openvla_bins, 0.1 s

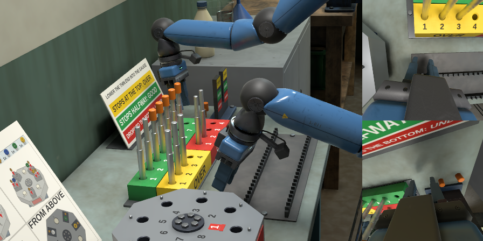R 1 -49 1798, 23 94 24, 39 -31 87, 38. L 91 131 1314, -28 80 54, 49 -36 79, 28. Base. Camera 681, -8 -92 -37

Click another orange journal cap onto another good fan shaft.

142 124 134 126 136 118 103 128 128 128 128 128 128 75 128 128 128
